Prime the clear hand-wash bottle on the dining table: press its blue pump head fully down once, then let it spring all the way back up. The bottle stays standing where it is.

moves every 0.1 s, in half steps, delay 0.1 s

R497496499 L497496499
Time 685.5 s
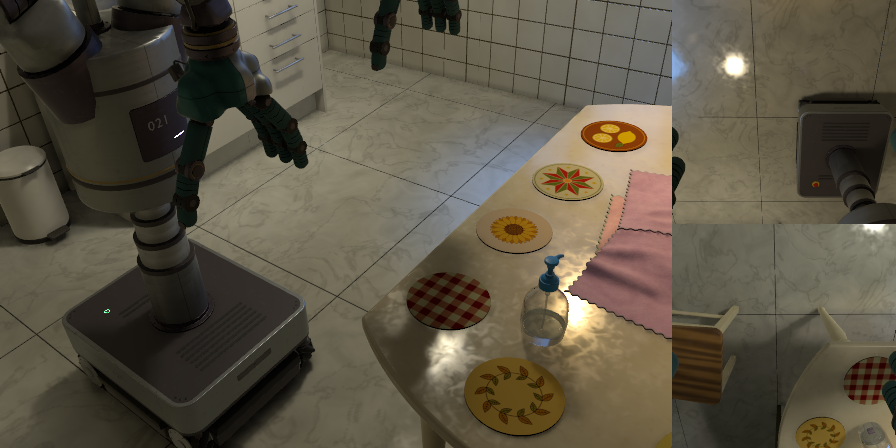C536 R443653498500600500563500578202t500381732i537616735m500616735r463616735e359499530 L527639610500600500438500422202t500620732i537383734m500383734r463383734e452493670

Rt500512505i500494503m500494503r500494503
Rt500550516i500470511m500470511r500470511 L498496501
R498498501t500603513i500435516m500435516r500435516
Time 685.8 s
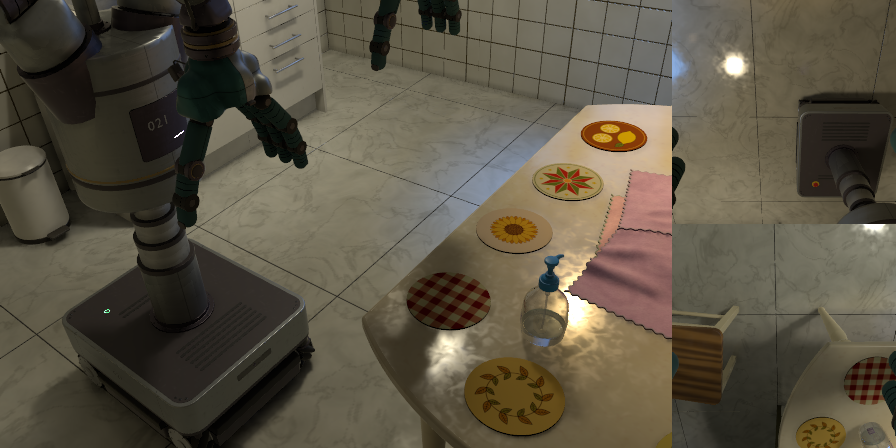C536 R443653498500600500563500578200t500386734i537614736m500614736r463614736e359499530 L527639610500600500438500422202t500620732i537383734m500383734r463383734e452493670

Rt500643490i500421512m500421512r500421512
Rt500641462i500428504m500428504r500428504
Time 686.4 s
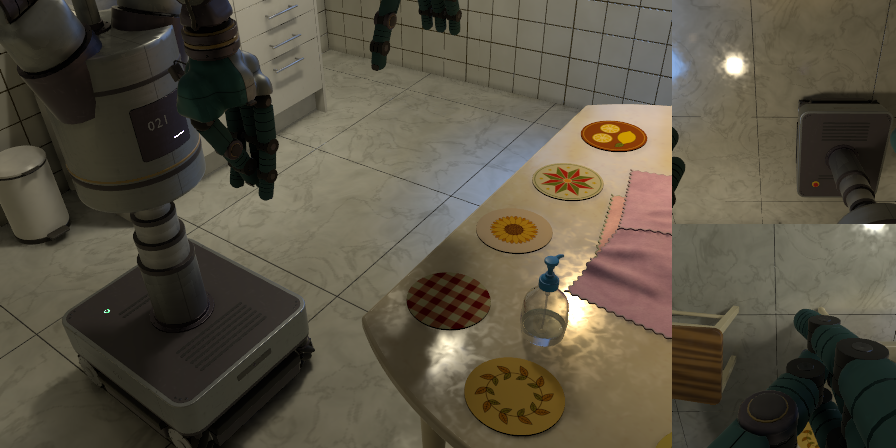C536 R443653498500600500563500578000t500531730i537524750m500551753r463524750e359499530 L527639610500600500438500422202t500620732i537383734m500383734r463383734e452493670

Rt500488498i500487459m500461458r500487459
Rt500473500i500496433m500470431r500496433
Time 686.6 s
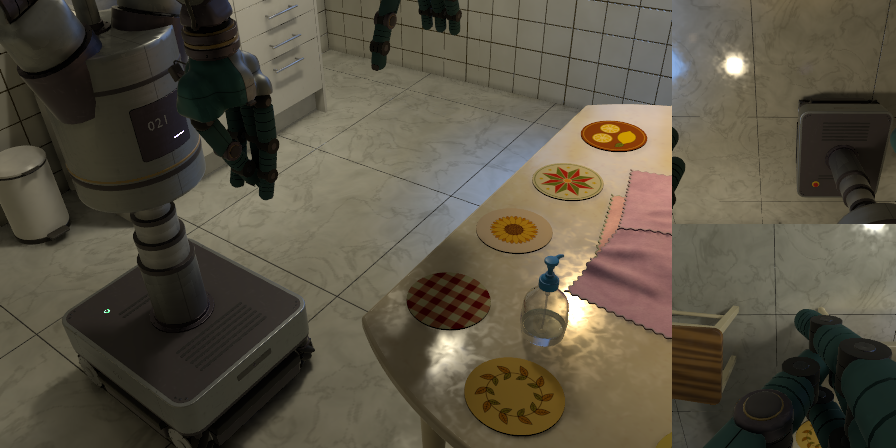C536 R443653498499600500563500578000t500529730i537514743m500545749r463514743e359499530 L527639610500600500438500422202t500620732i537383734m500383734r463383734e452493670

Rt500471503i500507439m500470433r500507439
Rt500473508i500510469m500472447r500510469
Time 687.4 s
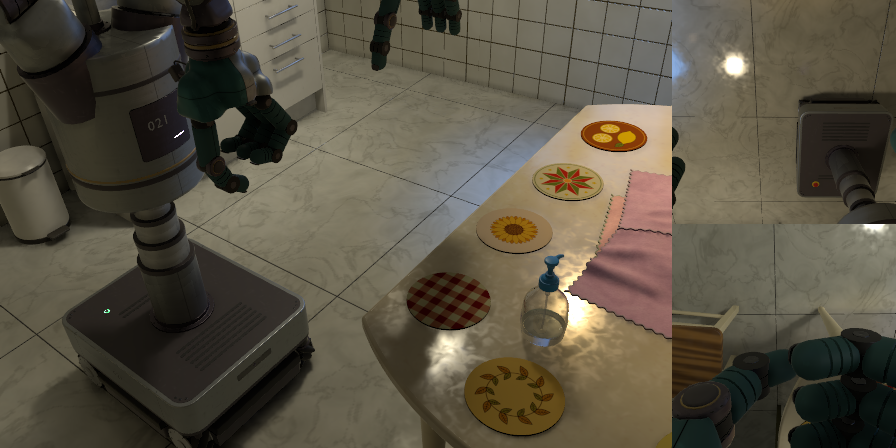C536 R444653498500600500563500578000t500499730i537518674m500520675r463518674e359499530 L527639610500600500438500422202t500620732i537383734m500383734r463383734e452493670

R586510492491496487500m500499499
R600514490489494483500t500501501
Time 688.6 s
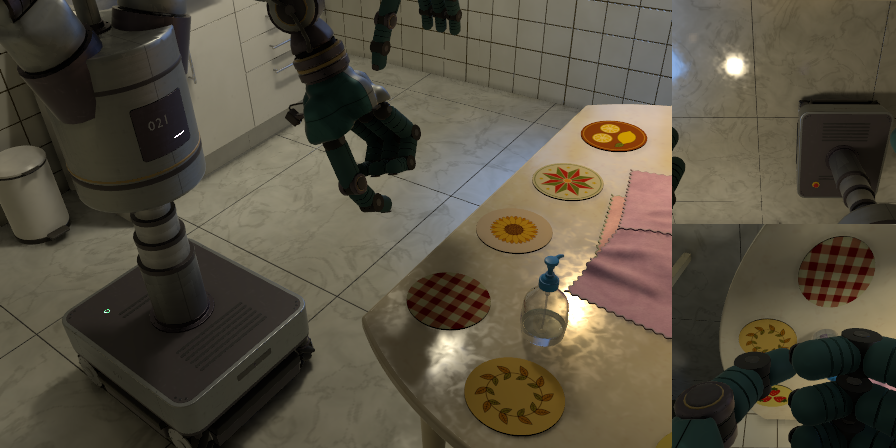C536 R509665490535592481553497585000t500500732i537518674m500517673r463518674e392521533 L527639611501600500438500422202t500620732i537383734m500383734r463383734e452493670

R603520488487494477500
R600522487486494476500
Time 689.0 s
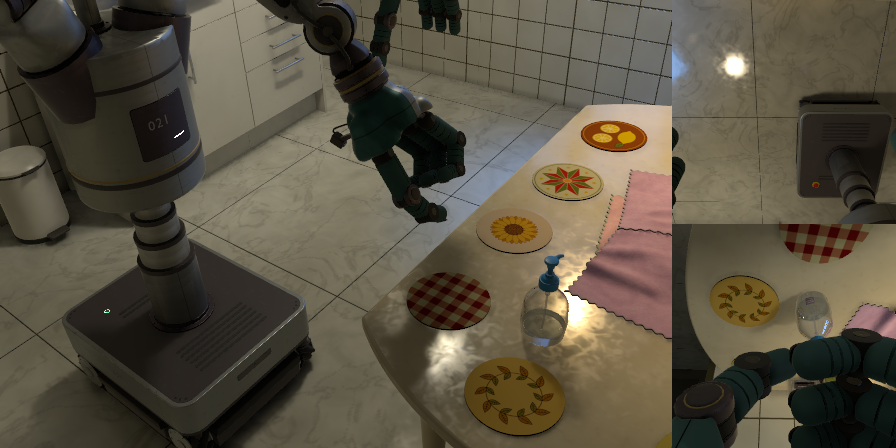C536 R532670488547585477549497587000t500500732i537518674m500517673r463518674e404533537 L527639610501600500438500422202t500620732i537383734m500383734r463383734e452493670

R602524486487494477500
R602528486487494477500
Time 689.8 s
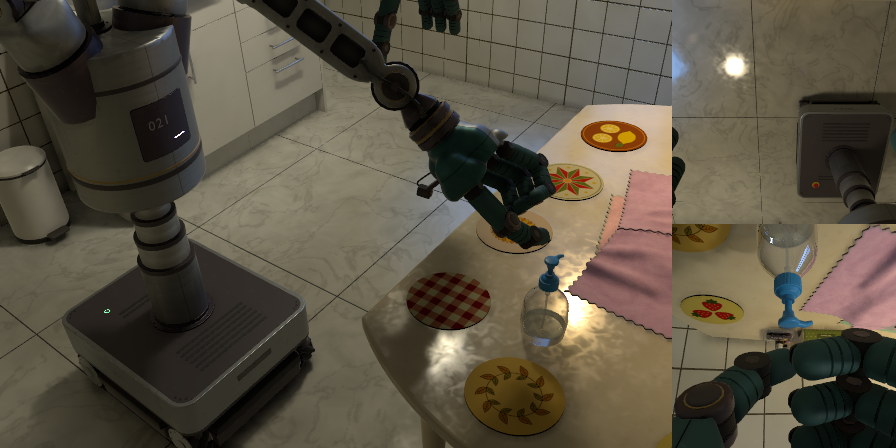C536 R571681484566569470542499591000t500500732i537518674m500517673r463518674e421564543 L527639610501600500438500422202t500620732i537383734m500383734r463383734e451492670

R511502498
hold
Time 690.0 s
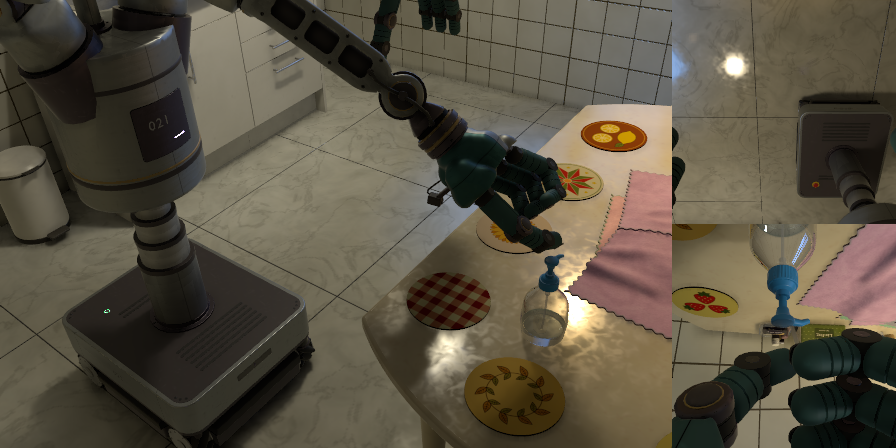C536 R575683483569565469541500591000t500500732i537518674m500517673r463518674e423570545 L527639610500600500438500422202t500620732i537383734m500383734r463383734e451492670

hold
hold
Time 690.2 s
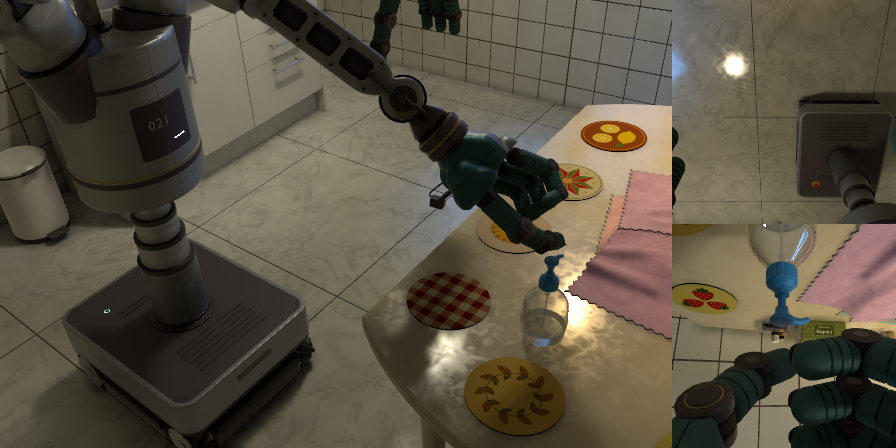C536 R575683483570564469541500591000t500500732i537518674m500517673r463518674e424570546 L527639611500600500438500422202t500620732i537383734m500383734r463383734e452493670

hold
hold
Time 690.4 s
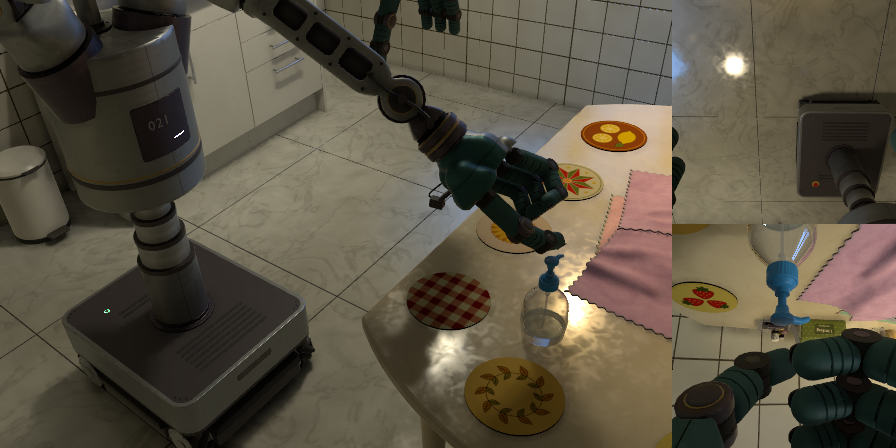C536 R575683483570564469541500591000t500500732i537518674m500517673r463518674e424570546 L527639611500600500438500422202t500620732i537383734m500383734r463383734e452493670

R493492500
hold
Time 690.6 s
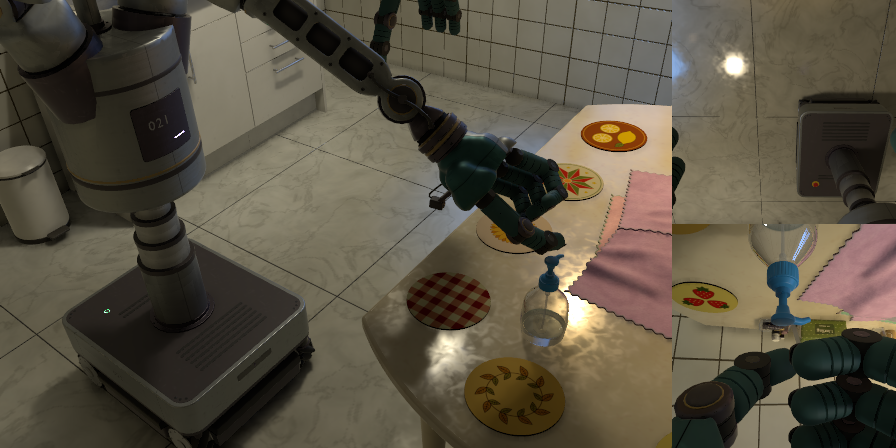C536 R575683483570564468541500591000t500500732i537518674m500517673r463518674e424569546 L527639611500600500438500422202t500620732i537383734m500383734r463383734e452493670

hold
hold
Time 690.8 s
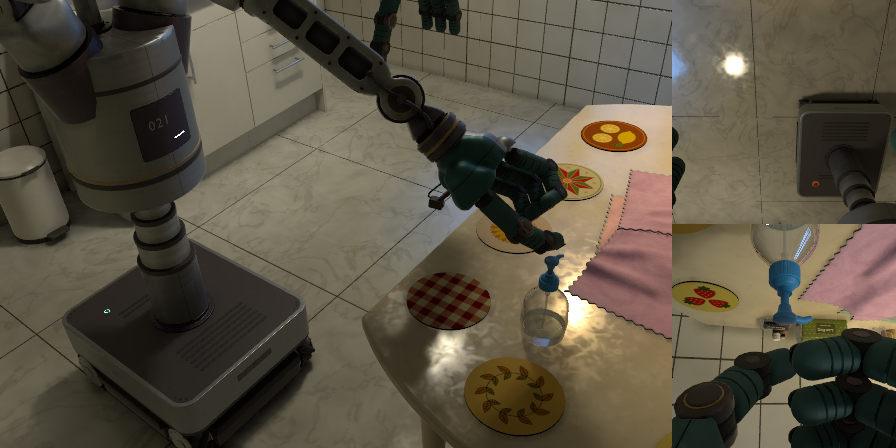C536 R575682483570564468541500591000t500500732i537518674m500517673r463518674e424569546 L527639610500600500438500422202t500620732i537383734m500383734r463383734e452493670

hold
R497506502
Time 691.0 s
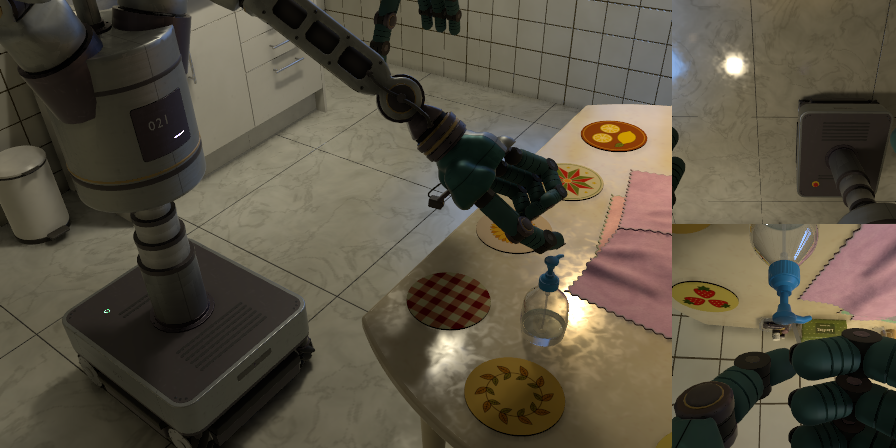C536 R575683483570564468541500591000t500500732i537518674m500517673r463518674e424569546 L527639610500600500438500422202t500620732i537383734m500383734r463383734e452493670

R495518503
R495524503
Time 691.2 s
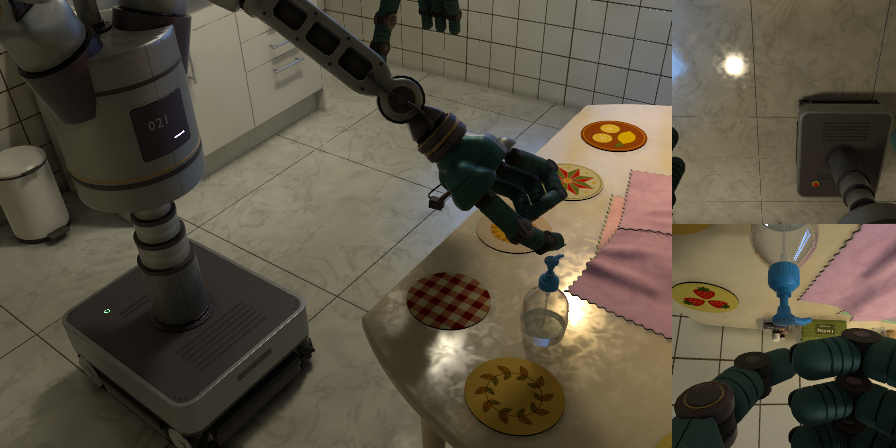C536 R575684483570564468541500591000t500500732i537518674m500517673r463518674e424569546 L527639610500600500438500422202t500620732i537383734m500383734r463383734e452493670

R497522502
R497520502
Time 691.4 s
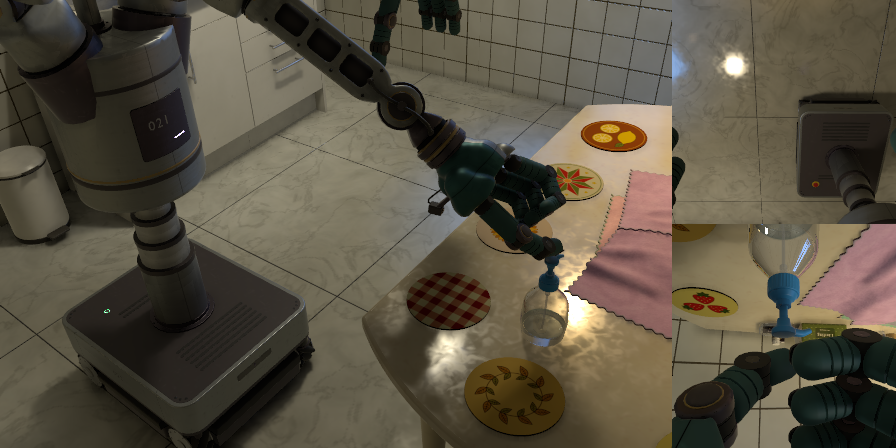C536 R575687483570564469541500591000t500500732i537518674m500517673r463518674e425573547 L527639610500600500438500422202t500620732i537383734m500383734r463383734e452493670

R494522502
R493518500
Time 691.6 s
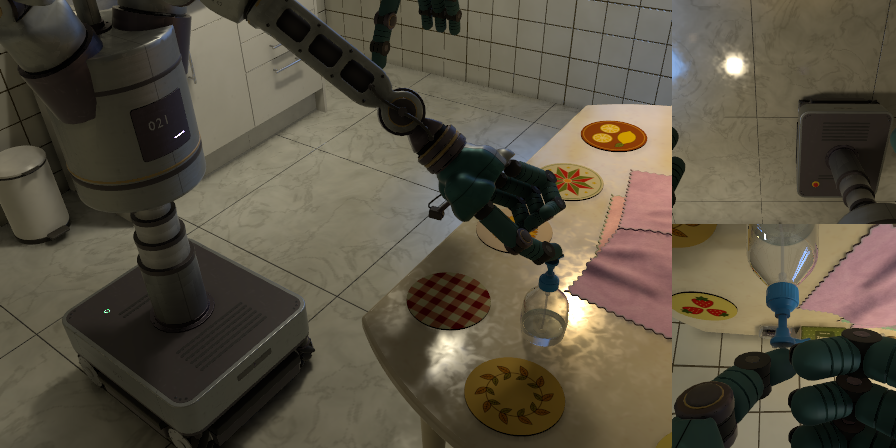C536 R575689483570564468541500591000t500500732i537518674m500517673r463518674e425574547 L527639610500600500438500422202t500620732i537383734m500383734r463383734e452493670

R491522501
R492524503
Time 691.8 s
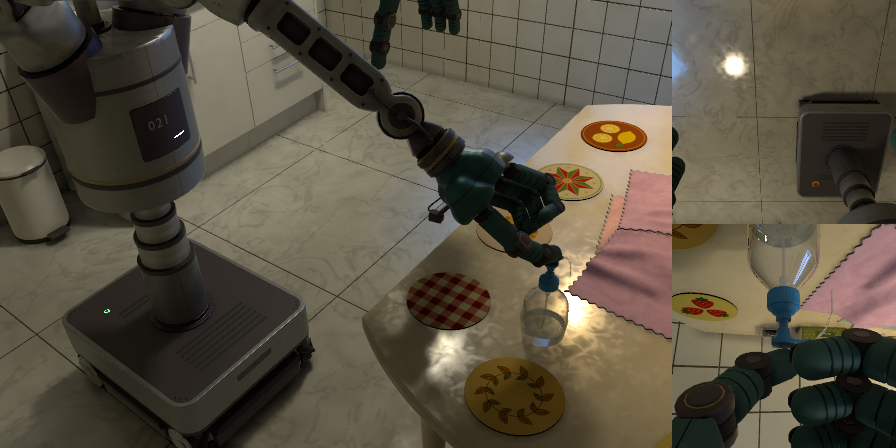C536 R575690483570564468541500591000t500501731i537518674m500517673r463518674e425575547 L527639611500600500438500422202t500620732i537383734m500383734r463383734e452493670

R492526503t500499501
R492524503501500502500
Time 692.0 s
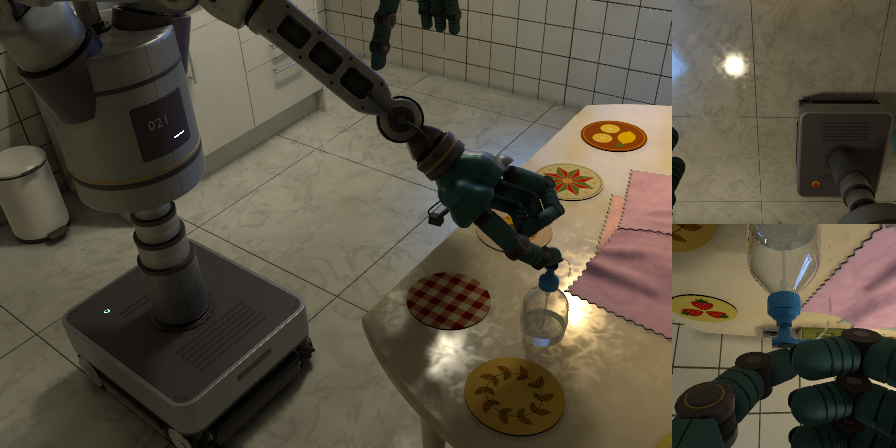C536 R575692483571563468541500591000t500501731i537518674m500517673r463518674e426577547 L527639611500600500438500422202t500620732i537383734m500383734r463383734e452493670

R491522504t500498502
hold
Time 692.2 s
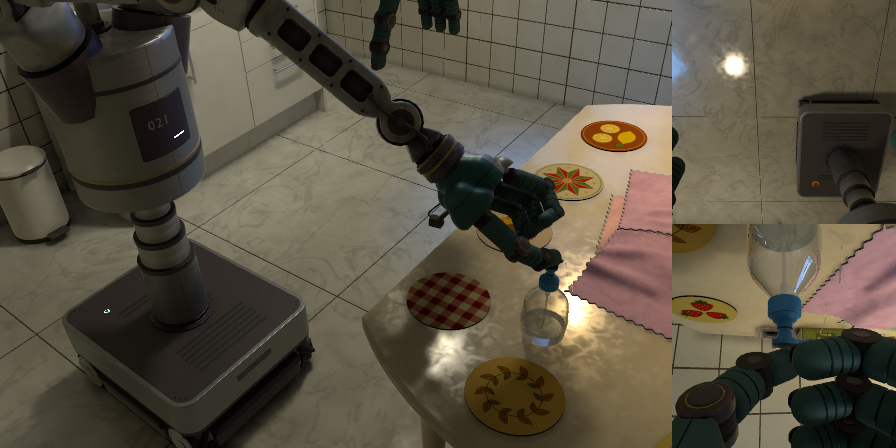C536 R575692482571563468541500591000t500502730i537518674m500517673r463518674e425578547 L526639611500600500438500422202t500620732i537383734m500383734r463383734e452493670

R492520506t500497503
Rt500496503
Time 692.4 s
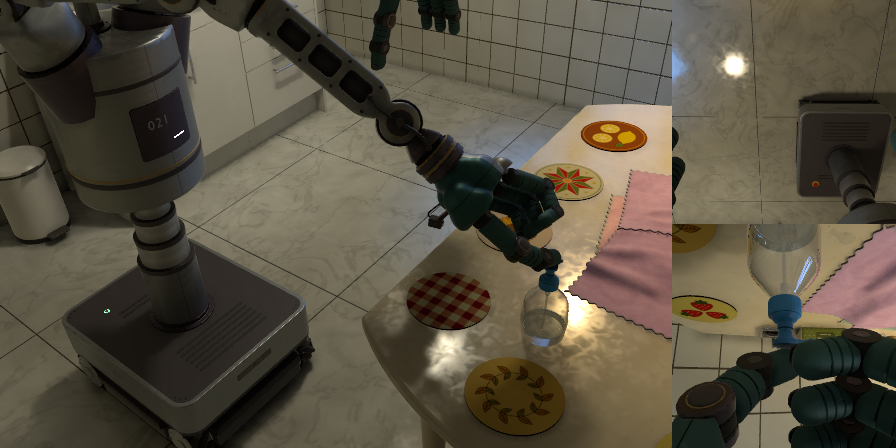C536 R575692482571563469541500591000t500502731i537518674m500517673r463518674e425578547 L526639611500600500438500422202t500620732i537383734m500383734r463383734e452493670

hold
Rt500495503
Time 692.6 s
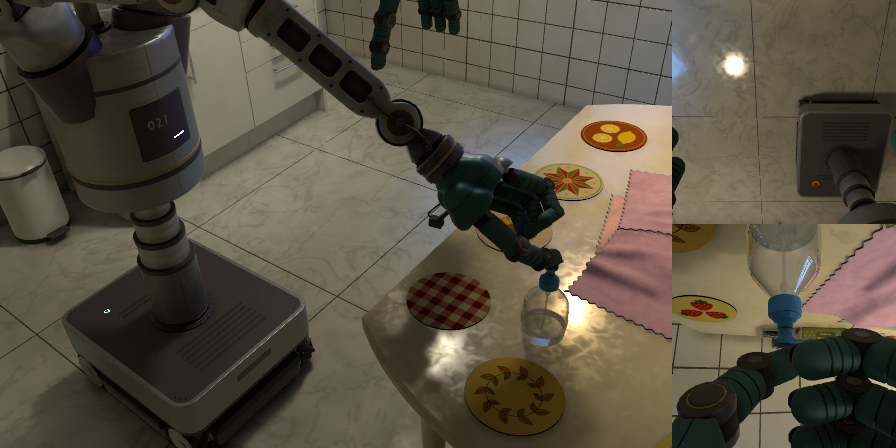C536 R575692482571563468541500591000t500502731i537518674m500517673r463518674e425578547 L526639611500600500438500422202t500620732i537383734m500383734r463383734e452493670

hold
R492518506t500494503
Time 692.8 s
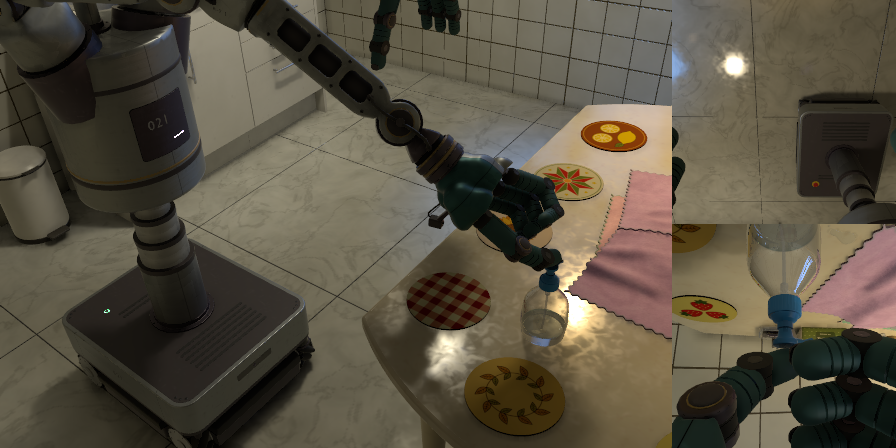C536 R575692482571563468541500591000t500502731i537518674m500517673r463518674e425578547 L526639611500600500438500422202t500620732i537383734m500383734r463383734e452493670

R493510504t500494504
R493500504t500494504
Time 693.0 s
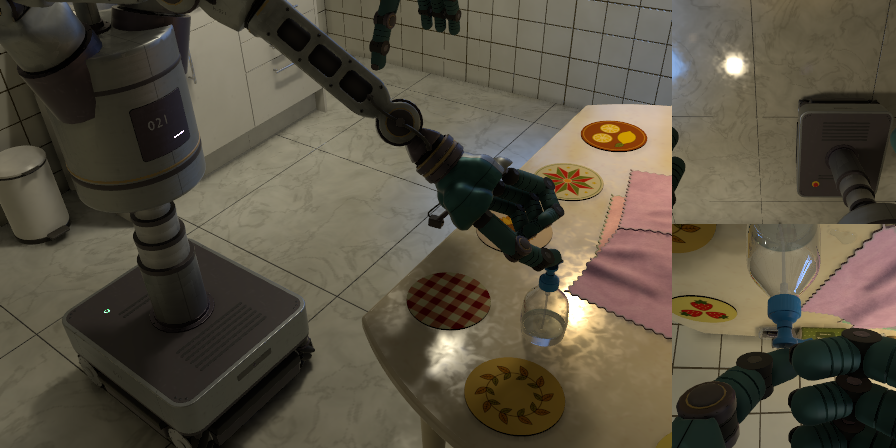C536 R575692483571563469541500591000t500501731i537518674m500517673r463518674e425578547 L527639611500600500438500422202t500620732i537383734m500383734r463383734e452493670

R495488503
R495478503t500494503
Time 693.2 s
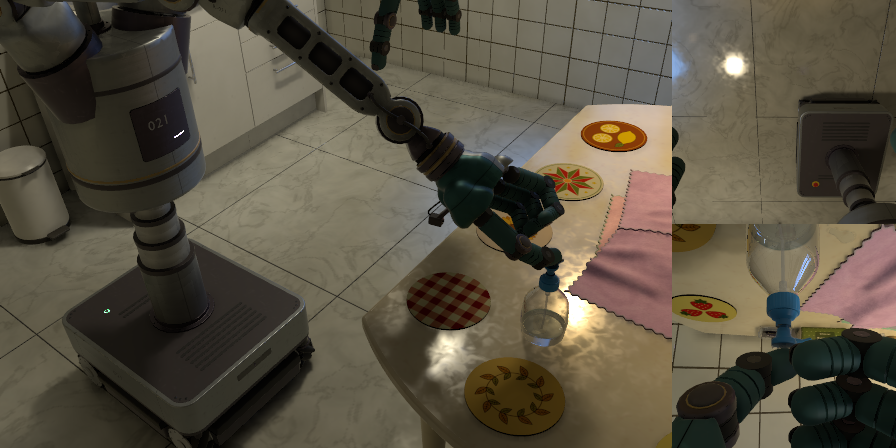C536 R575691483571563469541500591000t500501732i537518674m500517673r463518674e425577547 L527639611500600500438500422202t500620732i537383734m500383734r463383734e452493670

R495472503
R493462504
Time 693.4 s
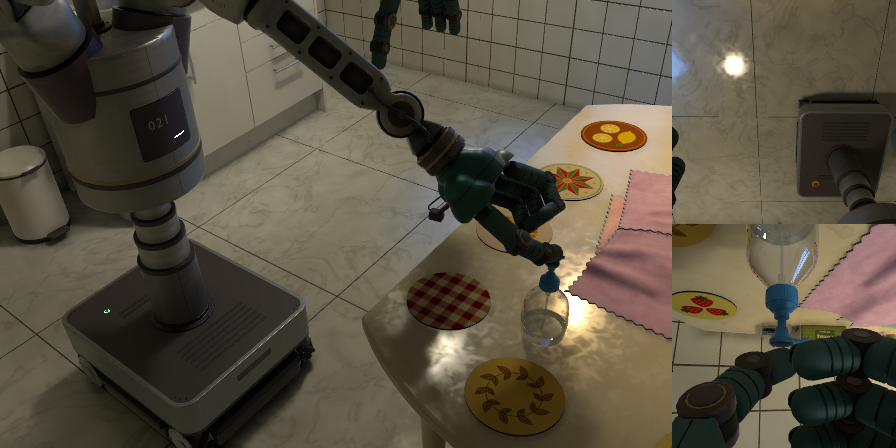C536 R575689483570564469541500591000t500499733i537518674m500517673r463518674e425575547 L527639611500600500438500422202t500620732i537383734m500383734r463383734e452493670

R491444504t500500499
R484424508t500503498
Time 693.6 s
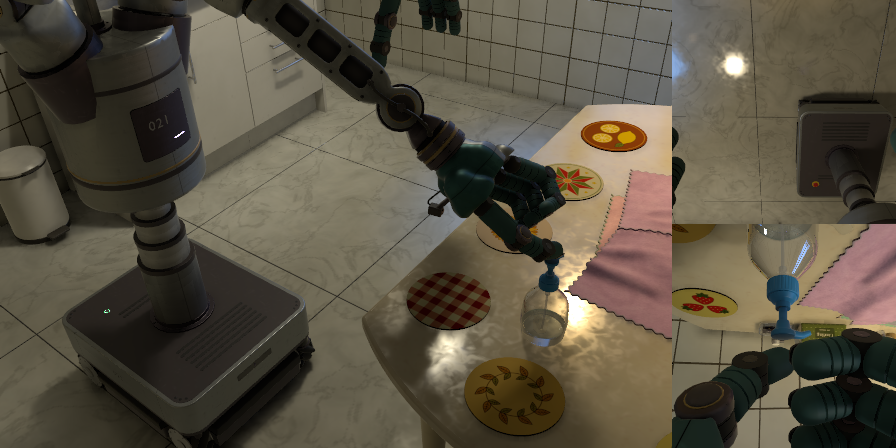C536 R574683483570564468541500591000t500496734i537518674m500517673r463518674e424569547 L527639610500600500438500422202t500620732i537383734m500383734r463383734e452493670

R466416518t500504498
R452414525
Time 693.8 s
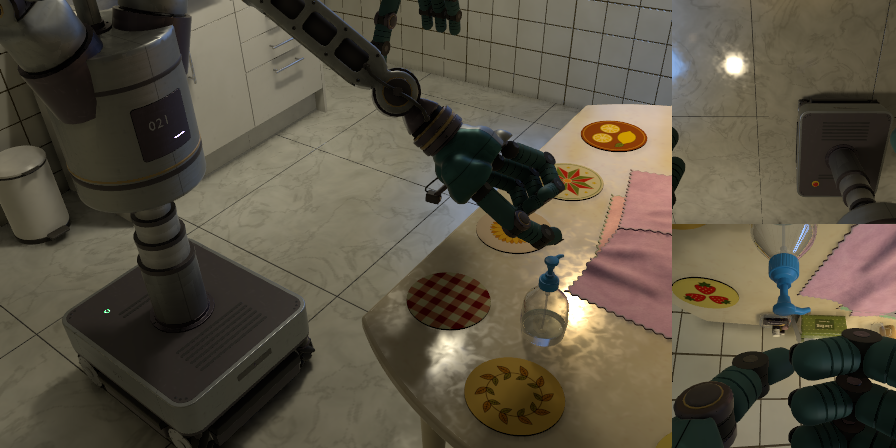C536 R573677483571563468541500591000t500498733i537518674m500517673r463518674e424564548 L527639610500600500438500422202t500620732i537383734m500383734r463383734e452493670

R438418530t500502499
R435434532
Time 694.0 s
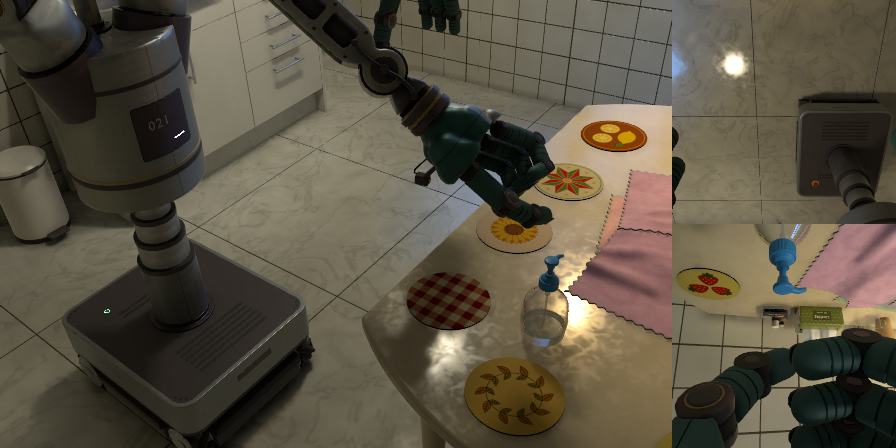C536 R566666487571563469540500591000t500499733i537518674m500517673r463518674e421546554 L527639611500600500438500422202t500620732i537383734m500383734r463383734e452493670

R444454528
R460472520
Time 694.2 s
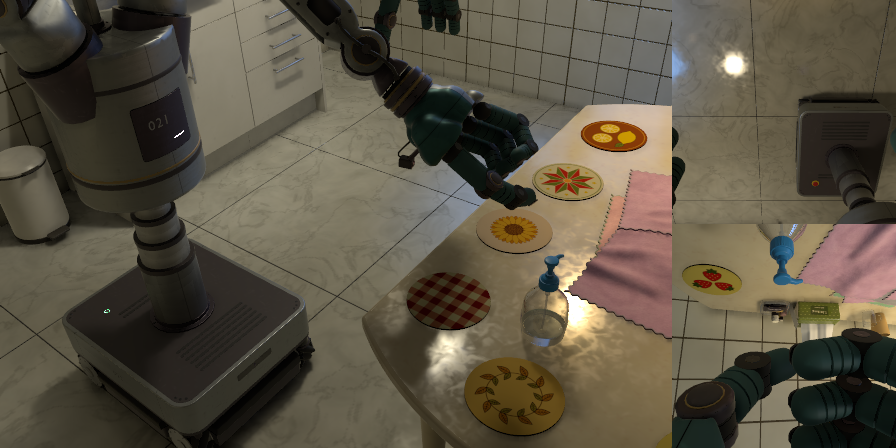C536 R560661490571563469540500591000t500500732i537518674m500517673r463518674e419537559 L526639611500600500438500422202t500620732i537383734m500383734r463383734e452493670

R478488507
hold
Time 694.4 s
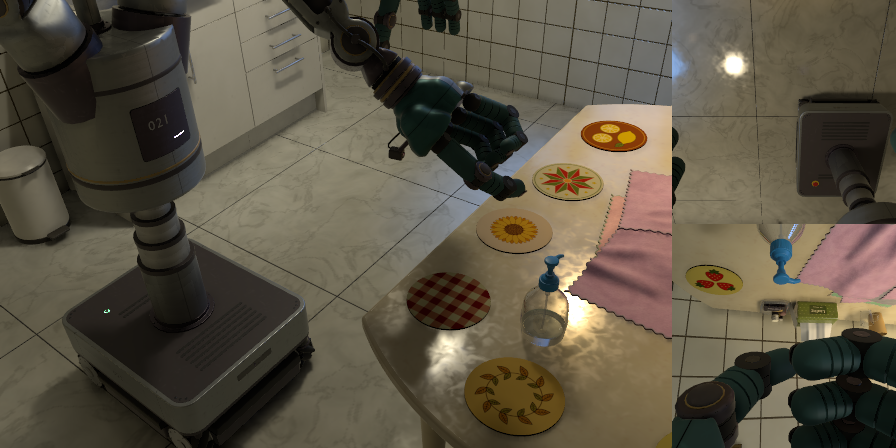C536 R557659491571563469541500591000t500500732i537518674m500517673r463518674e418535560 L527639610500600500438500422202t500620732i537383734m500383734r463383734e452493670

hold
hold
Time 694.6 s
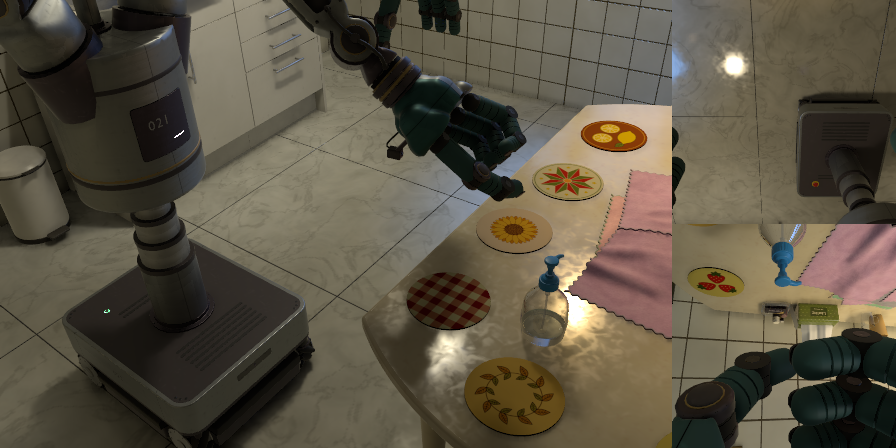C536 R557660491570564469541500591000t500500732i537518674m500517673r463518674e418535560 L527639610500600500438500422202t500620732i537383734m500383734r463383734e452493670

hold
hold
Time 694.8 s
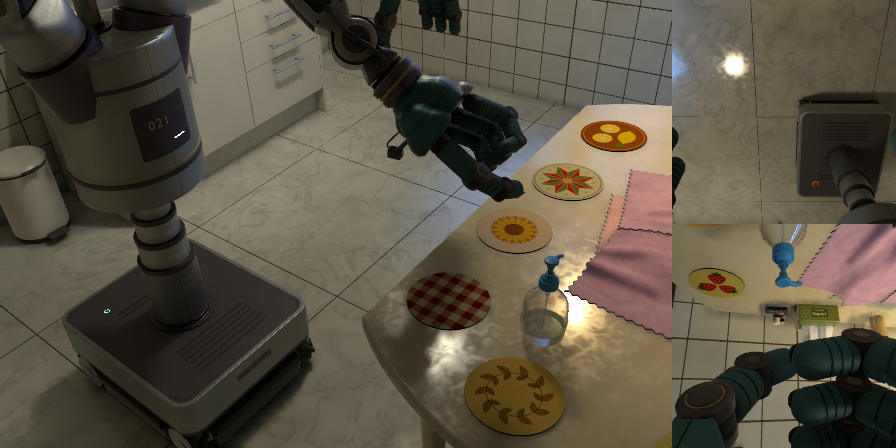C536 R557660491570564469541500591000t500500732i537518674m500517673r463518674e418535560 L527639610500600500438500422202t500620732i537383734m500383734r463383734e452493670

R498494504
hold
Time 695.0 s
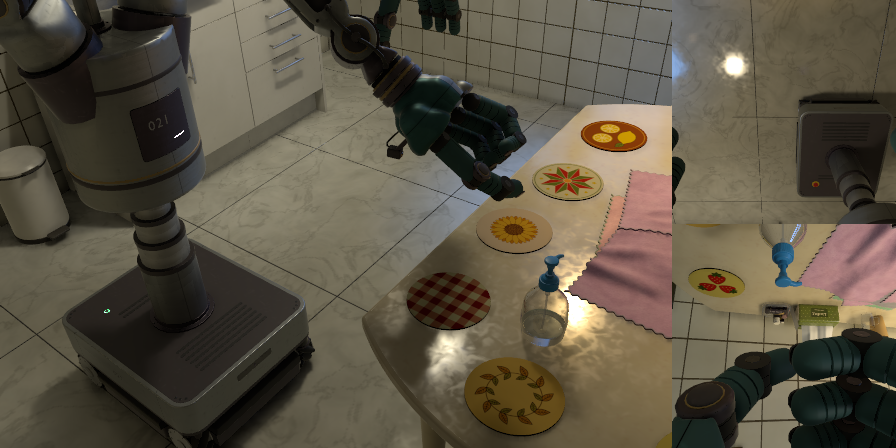C536 R557660491570564469541500591000t500500732i537518674m500517673r463518674e418535560 L527639610500600500438500422202t500620732i537383734m500383734r463383734e452493670

R498496504
hold
